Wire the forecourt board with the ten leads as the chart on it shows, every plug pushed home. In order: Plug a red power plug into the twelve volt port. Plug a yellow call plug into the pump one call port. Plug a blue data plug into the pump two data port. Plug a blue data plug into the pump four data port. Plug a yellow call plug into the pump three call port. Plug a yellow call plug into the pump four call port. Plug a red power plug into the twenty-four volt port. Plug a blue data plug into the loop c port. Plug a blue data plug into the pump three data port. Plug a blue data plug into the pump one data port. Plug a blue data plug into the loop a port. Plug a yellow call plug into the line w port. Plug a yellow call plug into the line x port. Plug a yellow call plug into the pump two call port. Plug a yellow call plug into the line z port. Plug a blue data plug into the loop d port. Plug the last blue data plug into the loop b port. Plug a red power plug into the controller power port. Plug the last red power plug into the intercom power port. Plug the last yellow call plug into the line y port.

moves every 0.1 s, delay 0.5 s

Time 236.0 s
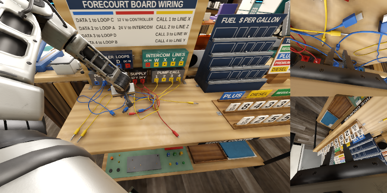C544 R624562273534577554415500553028e617530173 L469609366486582555403499476026e432508327 E532543

L496505510e517496501
L497503508e510497500
hold
hold
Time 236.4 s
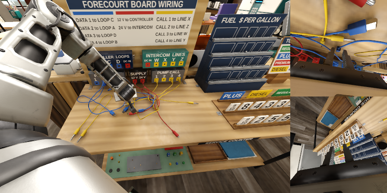C544 R624562273534577554415500553028e617530173 L469614369480572567404500471026e440514331 E532543

L500500500
L500500501500500500475
hold
hold
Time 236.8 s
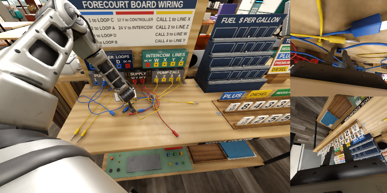C544 R624562273534577554415500553028e616531172 L468617373479570568404500471026e448514332 E532543

hold
hold
hold
L500500498
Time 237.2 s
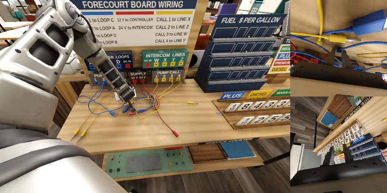C544 R624562273534577554415500553028e616531172 L468617374479570569404500471020e448513332 E532543

L500499497
L502497493e493500499
L504493489e486503499
L504485484e478501497
L503477483501500499500e471498494
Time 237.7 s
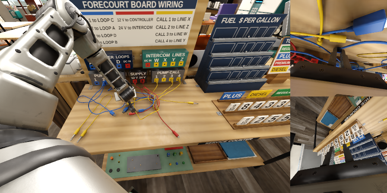C544 R624562273534577554415500553028e616531172 L468617374479570569404500471013e448513332 E532543

L500468486503502496500
L497461490504503493500
L492457493506504490500e455478475
L487458496507504489500e449483469
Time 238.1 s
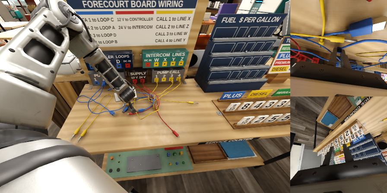C544 R624562273534577554415500553028e616531172 L469614370479570568404500471013e445514331 E532543

L487467498506503489500e450495468
L488476499504502490500e452509468
L488481500504502491500
L487484500504503490500
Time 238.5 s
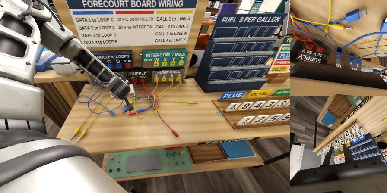C544 R624561273534577554415500553028e616530173 L469601364485569571404507474013e430509326 E532543

L485488500504502489500
L482491500504501488500
L477492500503502486500
L473493500503502484500
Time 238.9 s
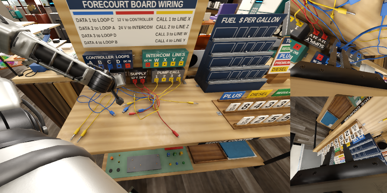C544 R624562273534577554415500553028e616531172 L463586363502563577406526480013e408507313 E532543

L474495499503501485500
L479496500502501488500
L482496500502501489500e484511472
L482496500502501490500e480522467
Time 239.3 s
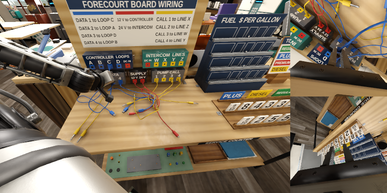C544 R624562273534577554415500553028e616530172 L456581363515557581411544486013e397504299 E532543

L483497500501501490500e480530465
L484497500501501490500e483532466
L484496501502501489500e486535466
L483497502502501488500e489541467
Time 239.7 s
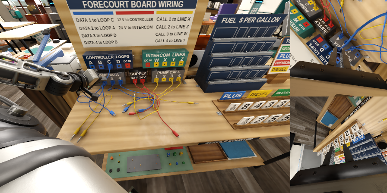C544 R624562273534577554415500553028e616531172 L446578363529549582422562490013e391502285 E532543

L482499503501501487500
L482501505501501486500
L482505508502500484500
L482507510502500482500e506556486
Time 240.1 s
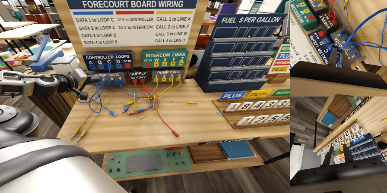C544 R624562273534577554415500553028e616531172 L439577363537542582433573493013e382513270 E532543

L482508512502500481500e509549494
L483509513502500482500e510542500
L483510513502500482500e510535505
L483511513502500483500e509527509
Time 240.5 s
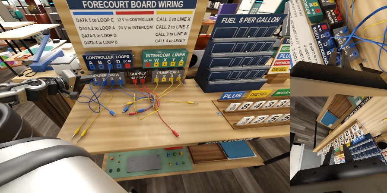C544 R624562273534577554415500553028e616531173 L431577364546532583449586495013e379533257 E532543

L484513514501500485500e508521514
L487516515501500488500e507516518
L490520517501500491500e506512522
L492521517500500495500
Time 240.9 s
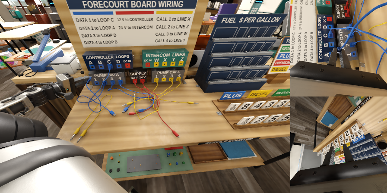C544 R624562273534577554415500553028e616530172 L423581370553516583475597498013e382555254 E532543

L494518514500500497500
L496512510
L498507505
L500503502
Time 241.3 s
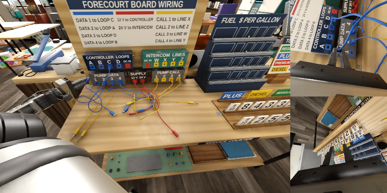C544 R624562273534577554415500553028e616531173 L417588376555502583496600500013e386565260 E532543

hold
hold
hold
hold
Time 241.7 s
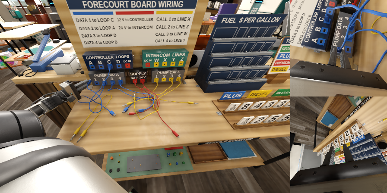C544 R624562273534577554415500553028e616531172 L415595381555500583500600500013e389570268 E532543

hold
L500501500
L501503500
L503507501500499500500e507513498
L506512502e514523498
L508516503e520529500
L509518505e522528503
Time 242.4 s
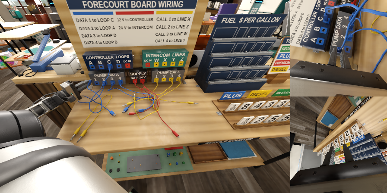C544 R624562273534577554415500553028e616531172 L415595382555500583500600500013e389570268 E532543

L507515507e519521506
L505510508e514514508
L502506509e509508508
L500502510500499500500e506505509
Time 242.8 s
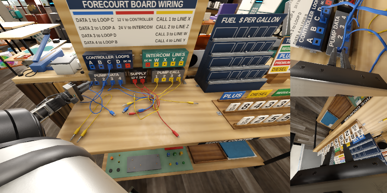C544 R624562273534577554415500553028e616531173 L417599382555500584500600500013e392575268 E532543

L500501510e507504509
L500500511e508504510
L499500514500498500500e508504511
L499500515e508504511
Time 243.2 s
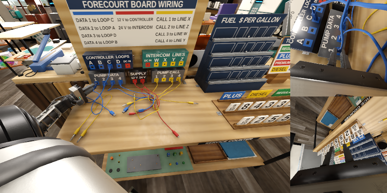C544 R624562273534577554415500553028e616530173 L419605385555500584500600500013e400584270 E532543

L499500516501497499500
L499500515
L499500515501497500500
hold
